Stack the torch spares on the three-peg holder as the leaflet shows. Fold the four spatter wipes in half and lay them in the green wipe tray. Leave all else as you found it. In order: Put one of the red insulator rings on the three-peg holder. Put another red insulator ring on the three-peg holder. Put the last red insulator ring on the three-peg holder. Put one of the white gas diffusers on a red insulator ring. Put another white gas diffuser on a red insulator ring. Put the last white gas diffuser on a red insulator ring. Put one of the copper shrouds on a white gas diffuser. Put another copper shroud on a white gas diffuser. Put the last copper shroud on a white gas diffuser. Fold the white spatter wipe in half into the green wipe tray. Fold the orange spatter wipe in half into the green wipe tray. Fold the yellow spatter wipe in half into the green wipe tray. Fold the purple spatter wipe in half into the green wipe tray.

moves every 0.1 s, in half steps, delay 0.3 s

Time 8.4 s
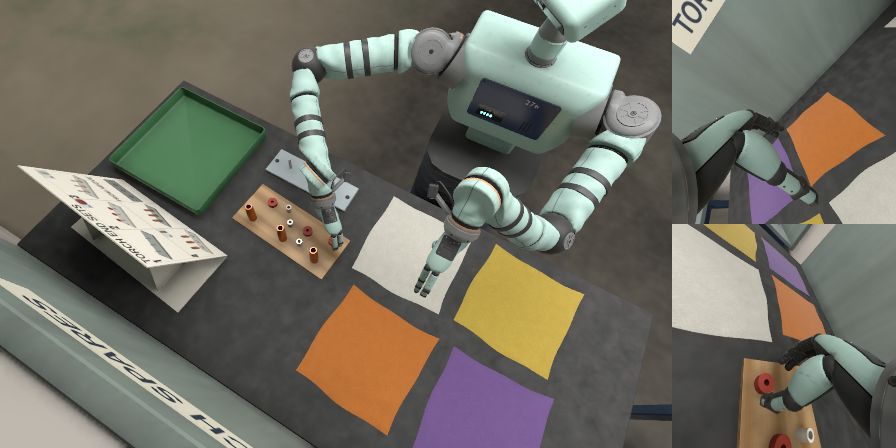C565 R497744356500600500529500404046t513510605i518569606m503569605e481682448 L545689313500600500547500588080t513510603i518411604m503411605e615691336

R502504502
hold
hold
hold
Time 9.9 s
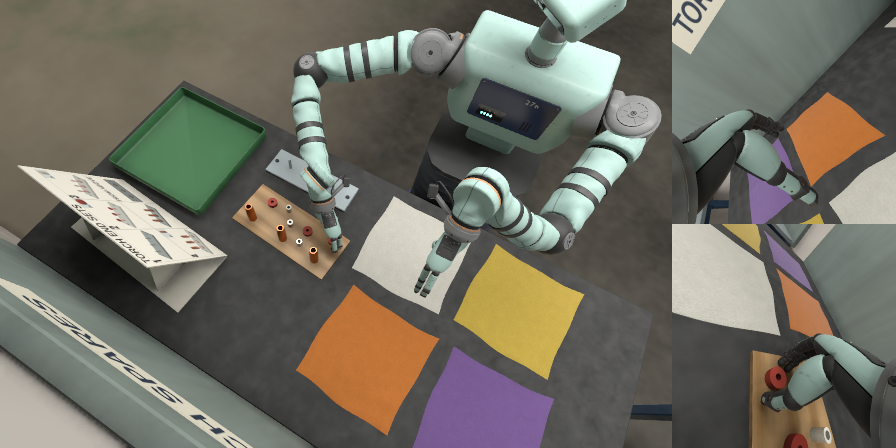C565 R497750356500600500529500404039t513513605i518565606m503565605e482686448 L545689313500600500547500588080t513510603i518411604m503411605e615691336

Rt500504500i500494500m500495500
Rt500505500i500494500m500495500
Rt500505500i500494500m500495500
Rt500500499i500499500m500495500
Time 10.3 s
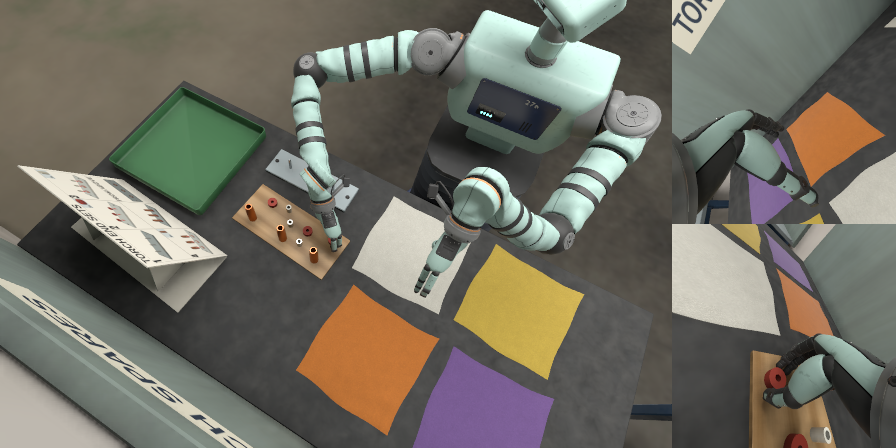C565 R497750356500600500529500404029t513517605i518558606m504559605e482686448 L545689313500600500547500588080t513510603i518411604m503411605e615691336

Rt500502500i500497499m500499500
Rt501509498i500493498m500499499
Rt501516497i499490497m500498499
Rt502520495i499488496m500495498
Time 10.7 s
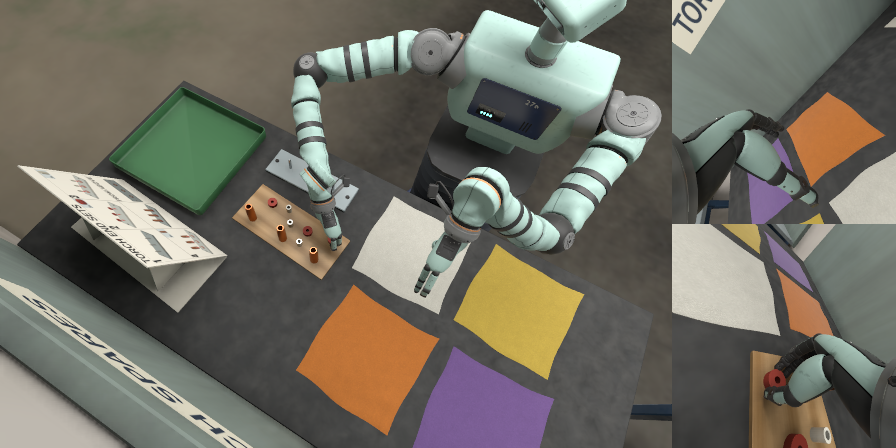C565 R497750356500600500529500404024t513519605i518555606m504555606e482686448 L546689313500600500547500588080t513510603i518411604m503411605e615691336

Ri499488496
Ri499487496m500494498
hold
hold
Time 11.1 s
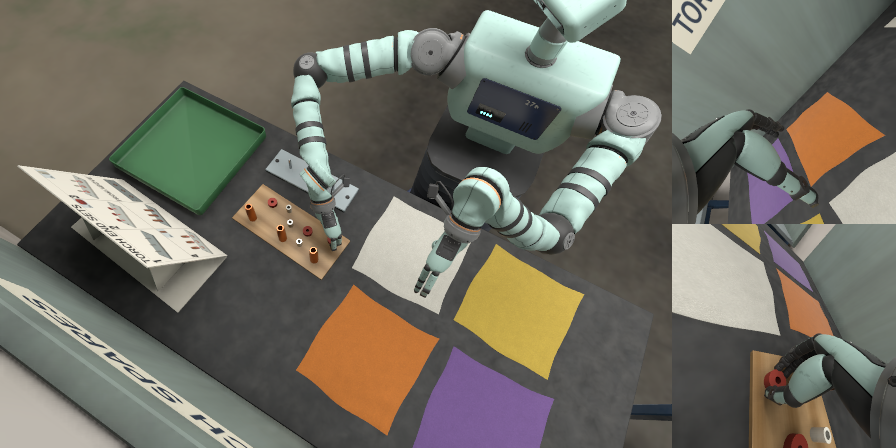C565 R497750356500600500529500404021t512520605i518554606m503554605e482686448 L545689313500600500547500588080t513510603i518411604m503411605e615691336

R504490499
R504480499
R502468502
R502456502
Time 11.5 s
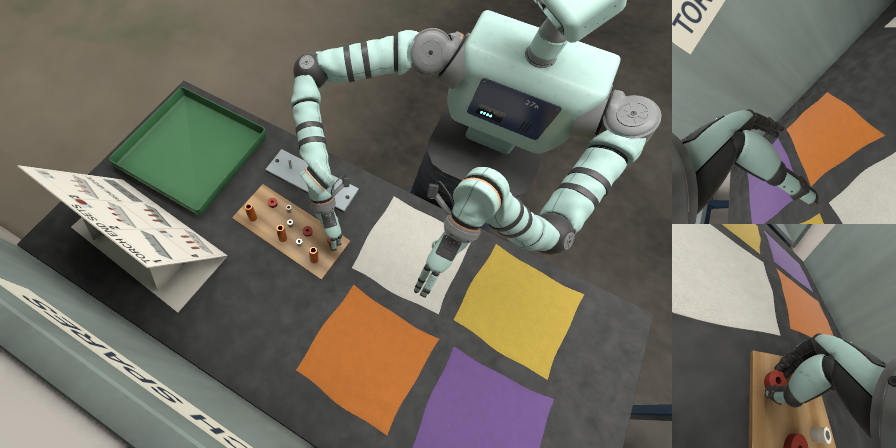C565 R497749356500600500529500404021t513520605i517553606m503554605e482686448 L545689313500600500547500588080t513510603i518411604m503411605e615691336

R502442502
R503434506
R504438514
R503446524
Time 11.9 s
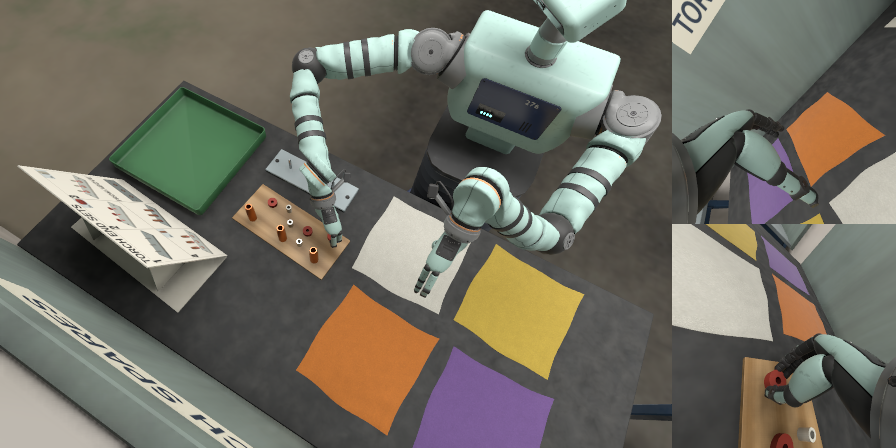C565 R497742356500600500529500404021t513520605i517553606m503554605e481683448 L545689313500600500547500588080t513510603i518411604m503411605e615691336

R501460538
R501474552
R503486564
R504494572
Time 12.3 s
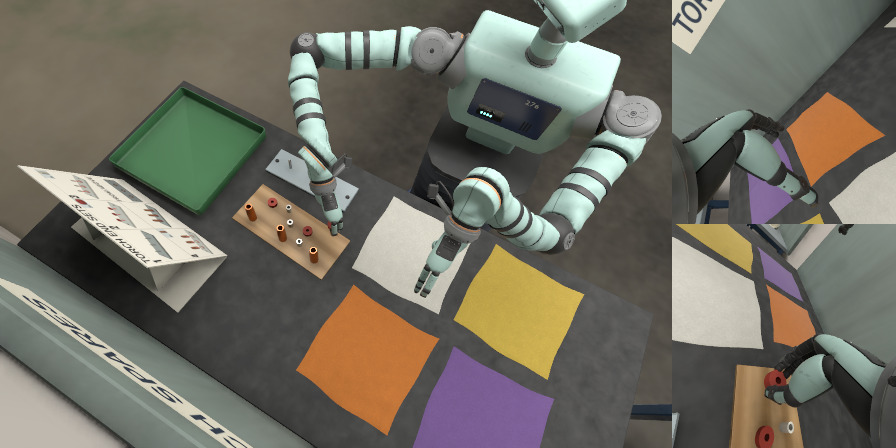C565 R497730359500600500529500404021t513520605i517553606m503554605e481675452 L546689313500600500547500588080t513510603i518411604m503411605e615691336

R503500576
R503502576
R503500574
R502500570
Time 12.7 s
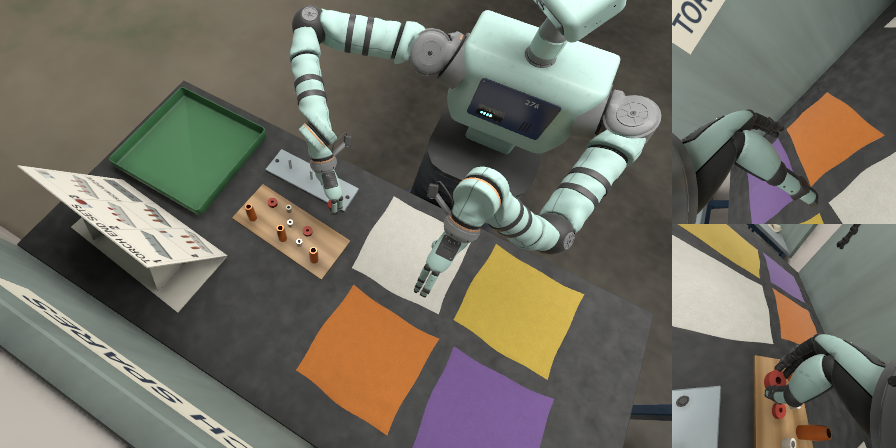C565 R497728374500600499529500404021t513520605i517553606m503554605e482666465 L545689313500600500547500588080t513510603i518411604m503411605e615691336

R502500558
R503500546
R503500534t501518495
R503498522
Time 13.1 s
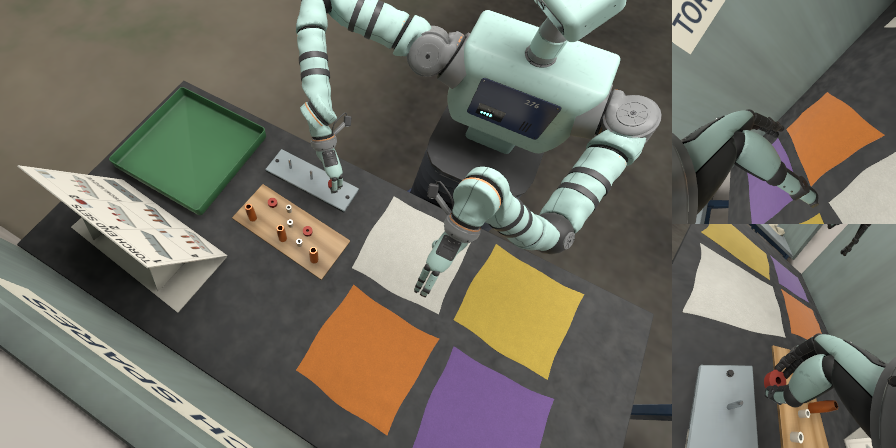C565 R497728388500600499529499404021t513520605i517553606m503554605e488653476 L546689313500600500547500588080t513510603i518411604m503411605e615691336

hold
hold
hold
R502496502
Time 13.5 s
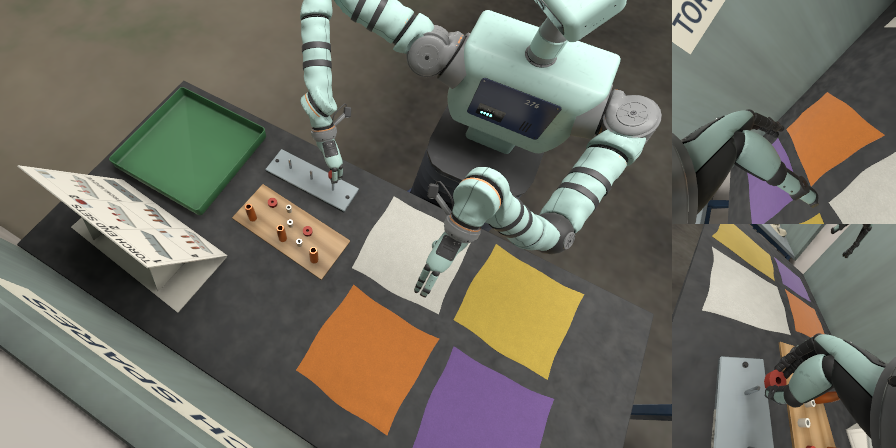C565 R497729396500600500529500404021t512520605i517553606m503554605e491646479 L546689313500600500547500588080t513510603i518411604m503411605e615691336

hold
hold
hold
hold
R502500500
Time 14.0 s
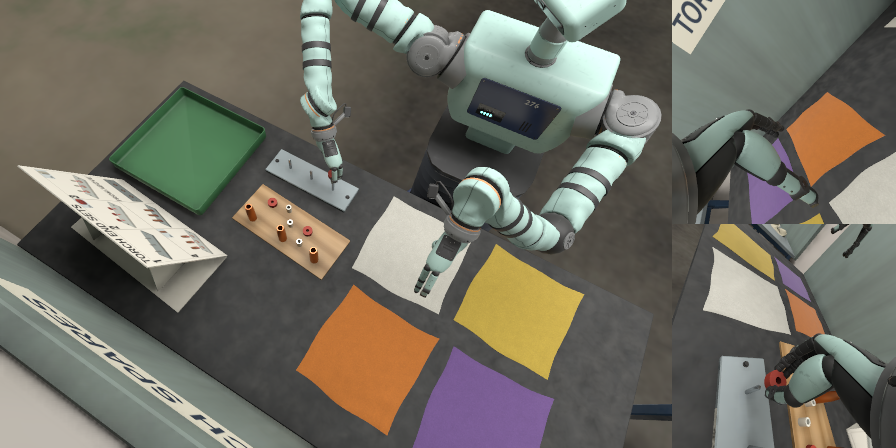C565 R497729396500600500529500404021t512520605i517553606m503554605e492645479 L546689313500600500547500588080t513510603i518411604m503411605e615691336

R502506500
R504512501
R504518501
R504520501
R504522501
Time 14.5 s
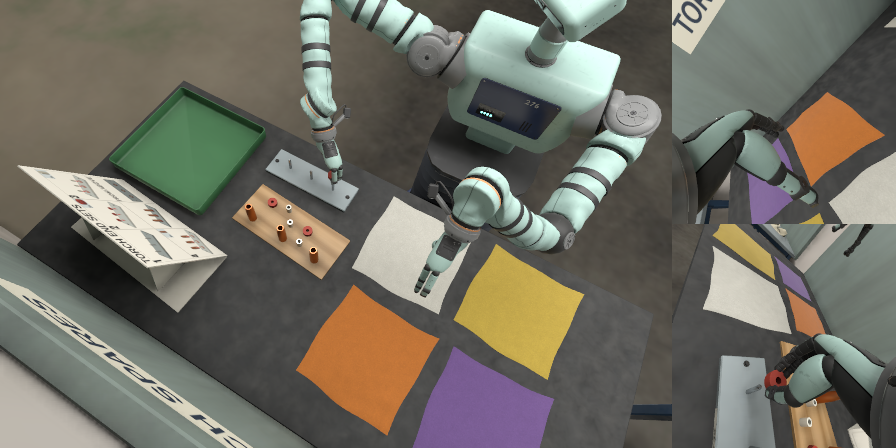C565 R497730396500600500529500404021t512520605i517553606m503554605e491646479 L546689313500600500547500588080t513510603i518411604m503411605e615691336

R504522499
R502522500
R502522502
R504520501
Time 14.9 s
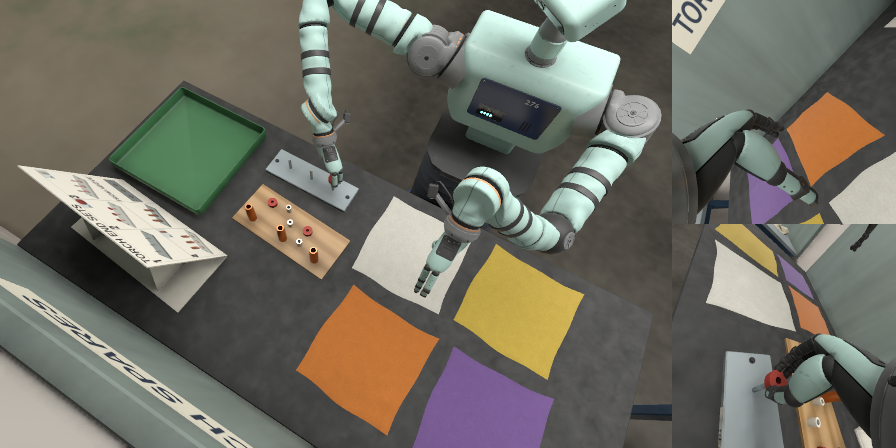C565 R497736396500600500529500404021t512520605i517553606m503554605e489650478 L546689313500600500547500588080t513510603i518411604m503411605e615691336

R502514502
R502506502
R502500500
hold
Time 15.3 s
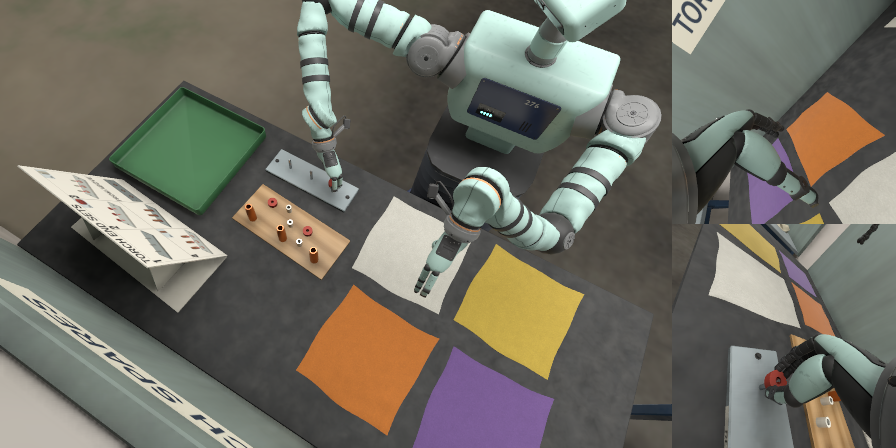C565 R497741396500600500529500404021t512520605i517553606m503554605e488654478 L545689313500600500547500588080t513510603i518411604m503411605e615691336

hold
hold
hold
hold
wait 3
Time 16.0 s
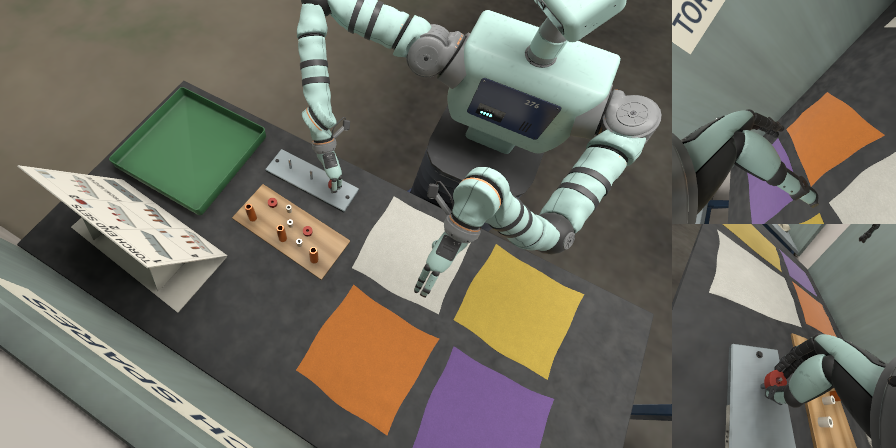C565 R497742396500600500529500404021t512520605i517553606m503554605e488656477 L546689313500600500547500588080t513510603i518411604m503411605e615691336

R504504501
R504510501
R504516501
R504520501
R502516502
R502512502
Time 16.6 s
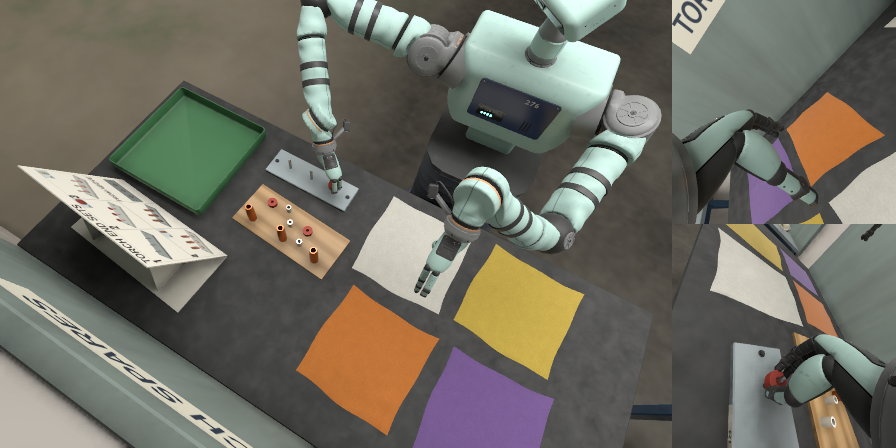C565 R497744396500600500529500404021t512520605i517553606m503554605e487657477 L546689313500600500547500588080t513510603i518411604m503411605e615691336

R504506501
hold
hold
Rt501514497i500491497m500495498
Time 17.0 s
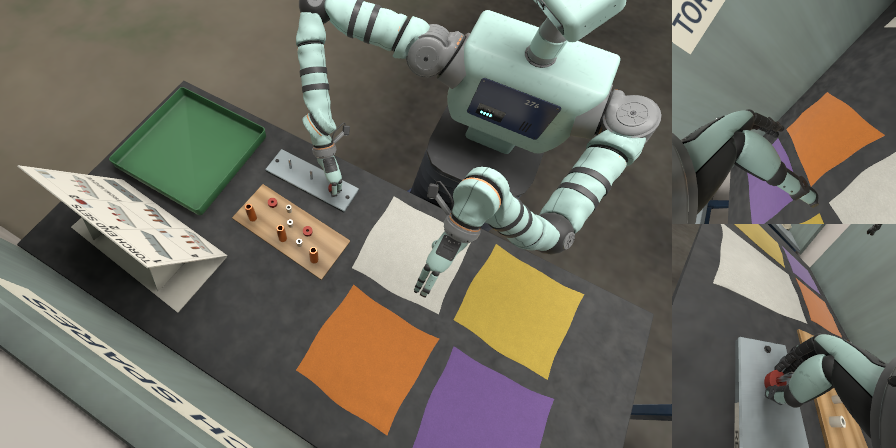C565 R497748396500600500529500404021t512520605i517553606m503554605e486660477 L545689313500600500547500588080t513510603i518411604m503411605e615691336

Rt500505499i500497499m500498499
Rt500499500i500501500m500501500
Rt500499500i500501500
Rt500498500i500502500m500502500
Rt500498500i500502500m500503500
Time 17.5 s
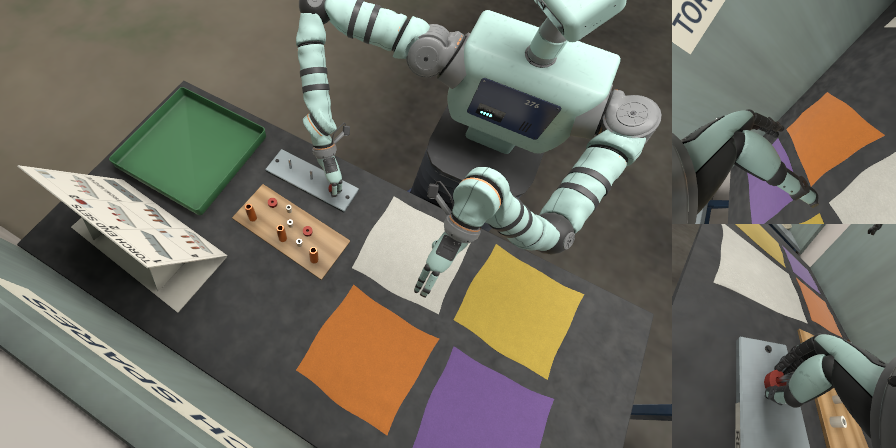C565 R497748396500600500529500404022t512520605i517554606m503554605e486660477 L546689313500600500547500588080t513510603i518411604m503411605e615691336

Rt501495500i500507500m500507500
Rt501491500i500512500m500511500
Ri500512500m501511500
Rt500496500
hold
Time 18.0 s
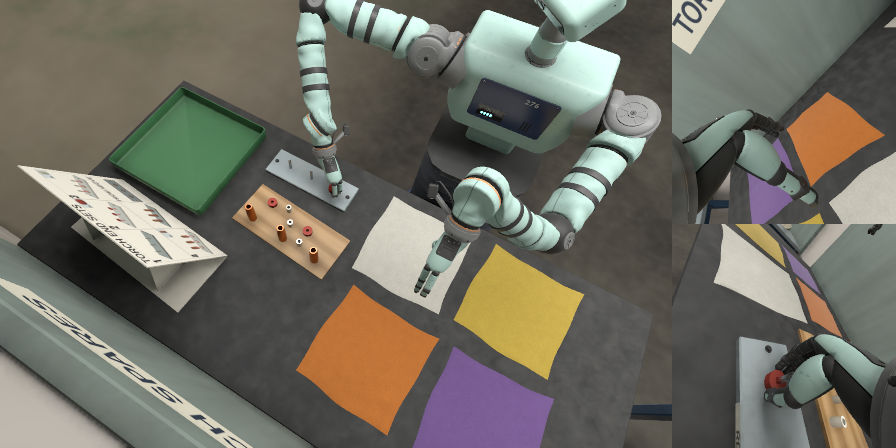C565 R497748396500600500529500404029t512517605i517557606m503558605e486660477 L546689313500600500547500588080t513510603i518411604m503411605e615691336

hold
hold
Ri500500499
hold
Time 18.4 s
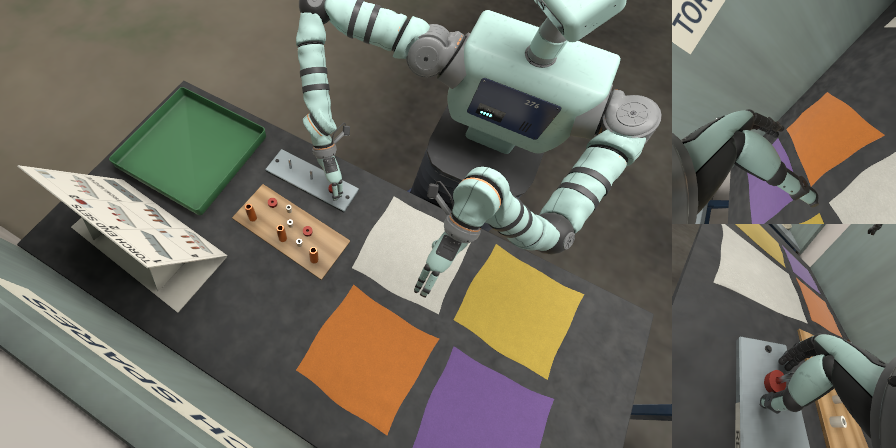C565 R497748396500600500529500404047t512510605i517569605m504569606e486660477 L546689313500600500547500588080t513510603i518411604m503411605e615691336

hold
R502488500
R502478500
R504466501
R504454501
R502440500
R501432494
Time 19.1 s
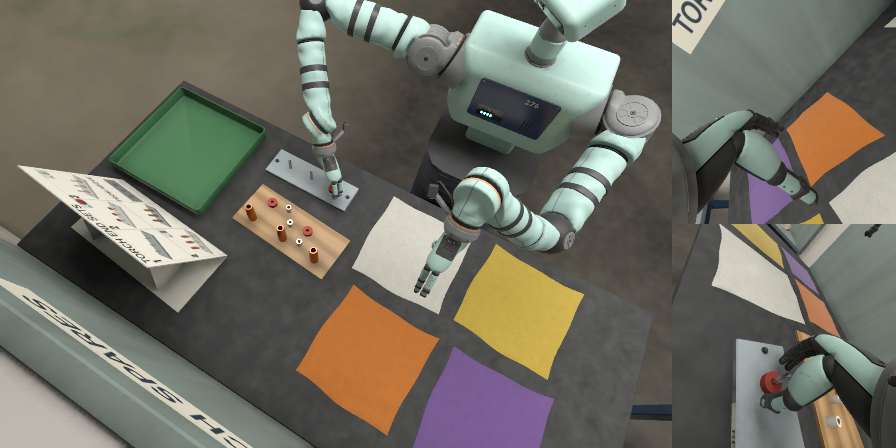C565 R497745396500600500529500404047t512510605i517569605m504569606e487659477 L545689313500600500547500588080t513510603i518411604m503411605e615691336

R493438481
R483450464
R472470445
R464488430
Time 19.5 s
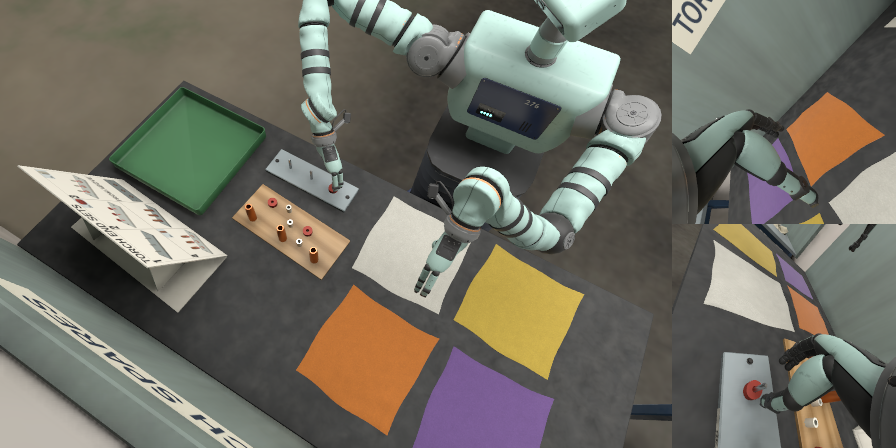C565 R497732395500600500529500404047t512510605i517569605m504569606e490650478 L546689313500600500547500588080t513510603i518411604m503411605e615691336

R461496423e469570450
R461498423e477560439
R465500426e480556432
R468506430
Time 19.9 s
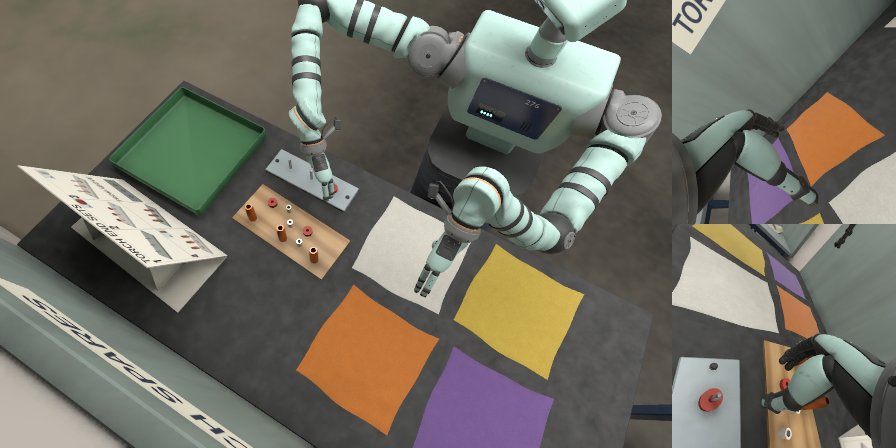C565 R490727382501600500529500404047t512510605i517569605m504569606e486657474 L545689313500600500547500588080t513510603i518411604m503411605e615691336

R472520445
R483544464
R491560481
R497568496
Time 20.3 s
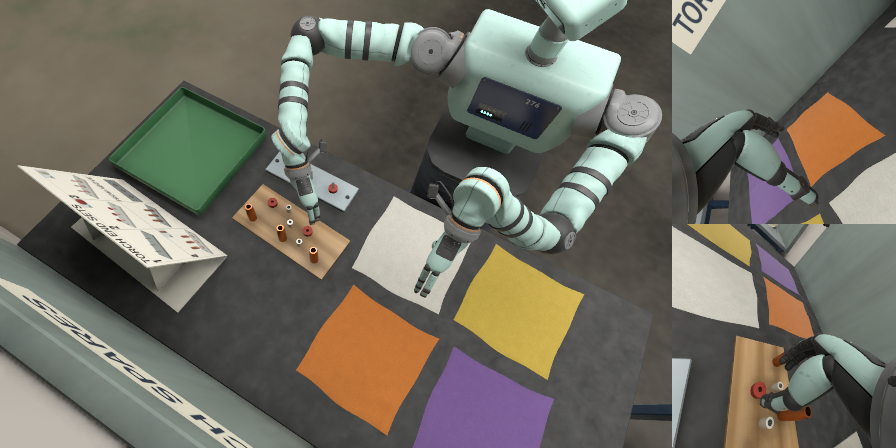C565 R481729366501600500529500404047t512510605i517569605m504569606e481670460 L546689313500600500547500588080t513510603i518411604m503411605e615691336

R502560502
R504546501
R504530501
R502518502
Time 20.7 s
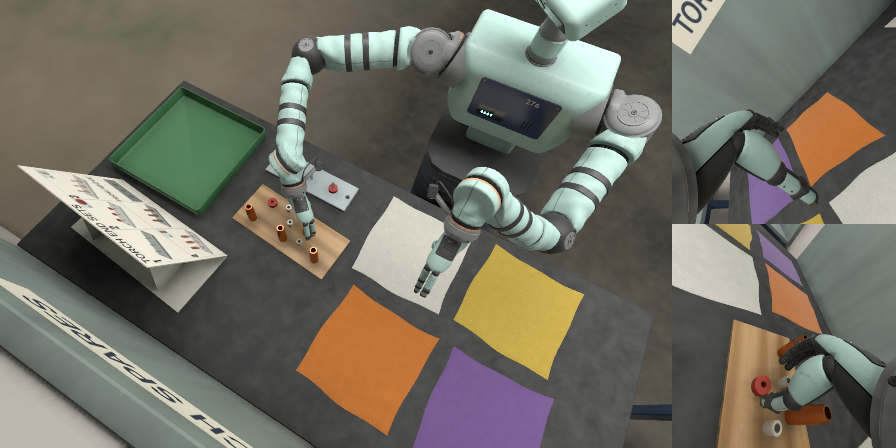C565 R479743362501600500529500404047t512510605i517569605m504569606e481679454 L545689313500600500547500588080t513510603i518411604m503411605e615691336

R502508500
hold
hold
hold
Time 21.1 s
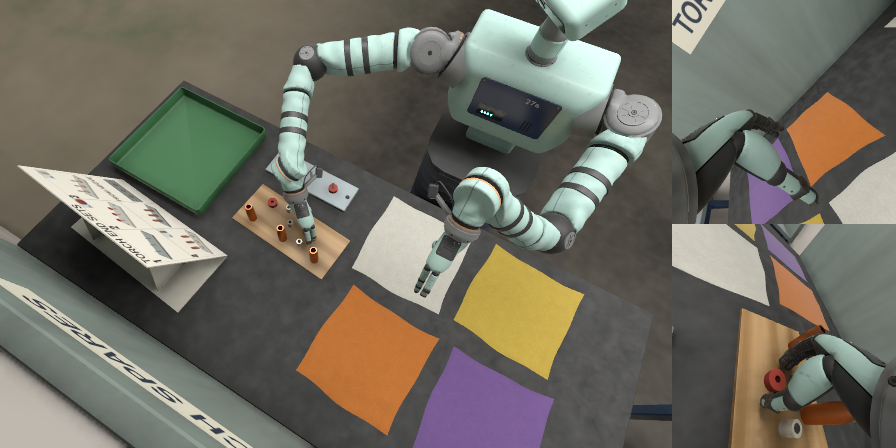C565 R479750362500600500529500404047t512510605i517569605m504569606e482684453 L546689313500600500547500588080t513510603i518411604m503411605e615691336

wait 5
Rt500505500i500495501m500495500
hold
Ri500495500m500495499
Rt500504500i500494500m500494500
Rt500505500i500493500m500495500
Rm500495500
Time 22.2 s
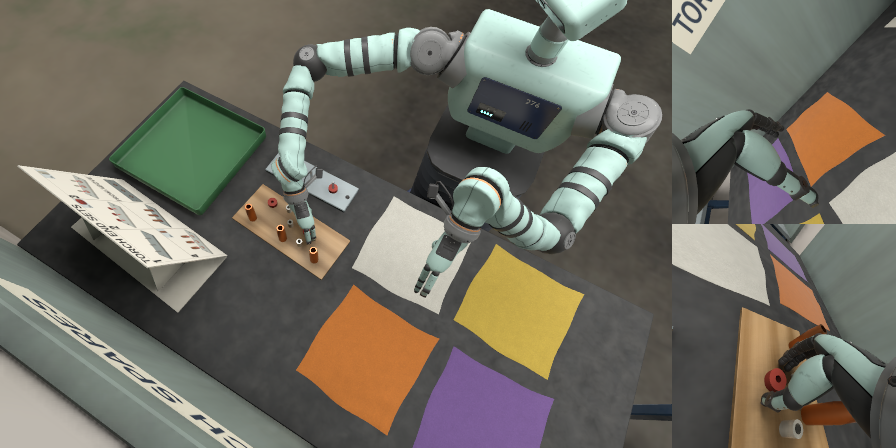C565 R479750362500600500529500404041t512513605i517566606m504566606e482684453 L545689313500600500547500588080t513510603i518411604m503411605e615691336

Rt500505500i500494500m500495500
Rt500506500i500493500m500495500
Rt500506500i500493500m500495500
Rt500501500i500498500m500495500
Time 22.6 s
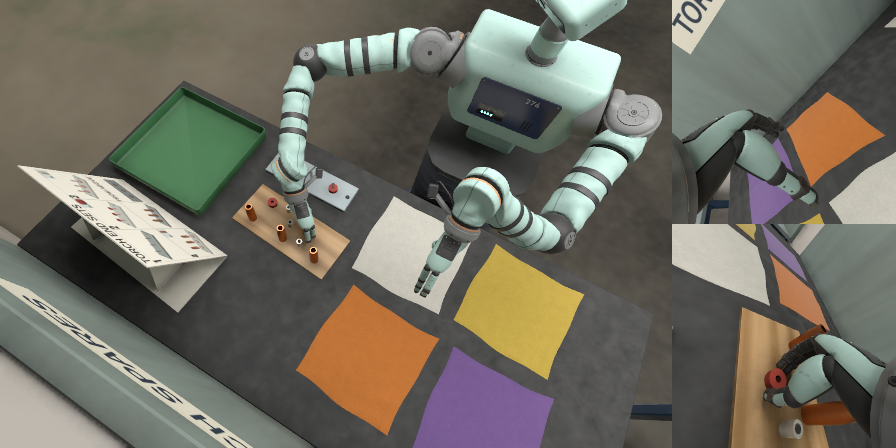C565 R479750362500600500529500404029t512518605i517559606m504560605e482684453 L545689313500600500547500588080t513510603i518411604m503411605e615691336

Rt500503499i500496499m500499500
Rt501510498i500493498m500499499
Rt502517495i500489496m500497498
Rt502521494i500487496m500495498
Rt502519494
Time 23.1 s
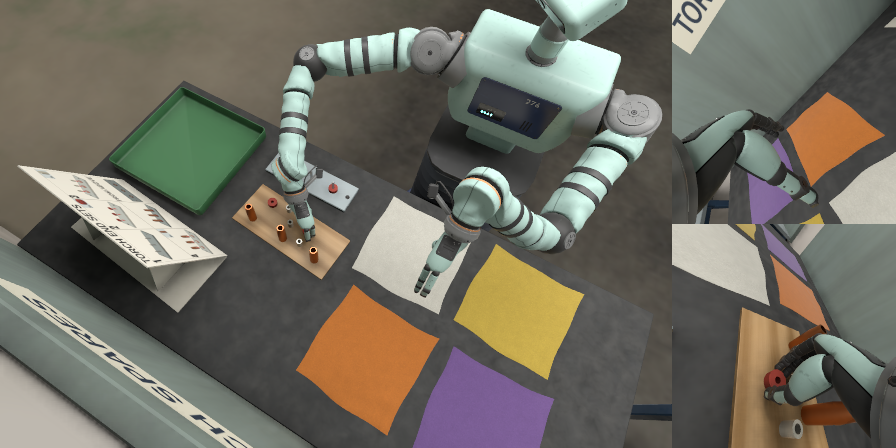C565 R479750362500600500529500404024t512519605i517555606m504555606e482684453 L546689313500600500547500588080t513510603i518411604m503411605e615691336

Ri499487496
hold
Rt502517495m500494498
hold
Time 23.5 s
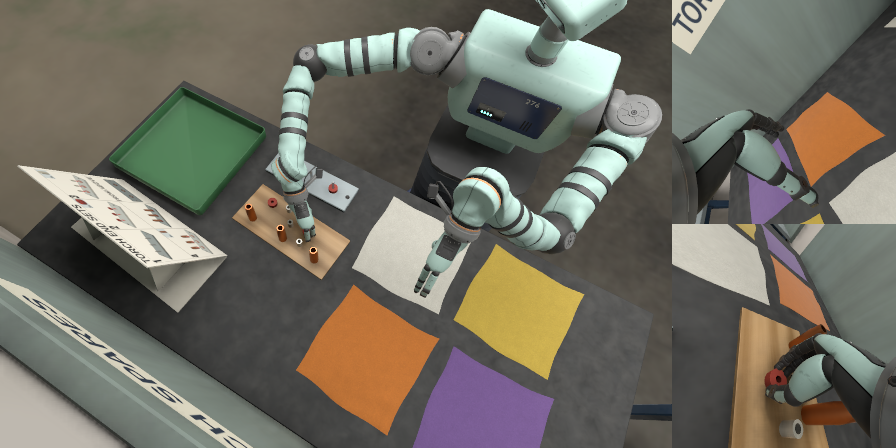C565 R479750362500600500529500404021t512522605i519554606m504555605e482684453 L545689313500600500547500588080t513510603i518411604m503411605e615691336

R502494502
R502488502
R504478501
R504466501
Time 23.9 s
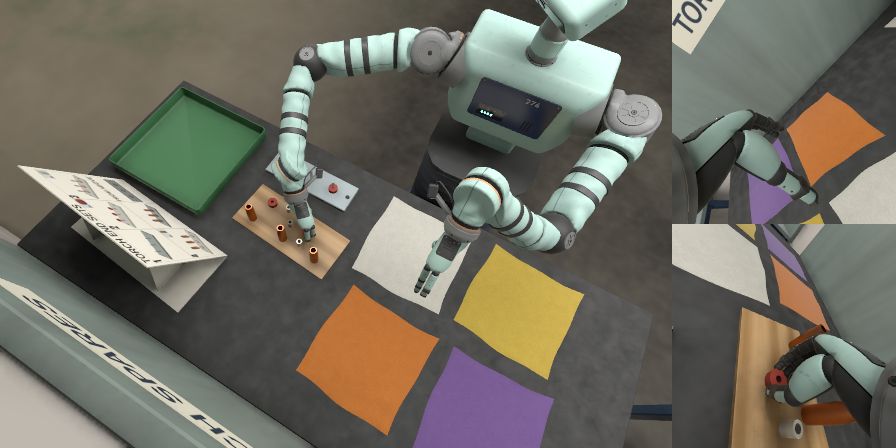C565 R479750362500600500529500404020t512522604i518554606m503555605e482684453 L546689313500600500547500588080t513510603i518411604m503411605e615691336

R502454502
R502444502
R505440503
R504440512
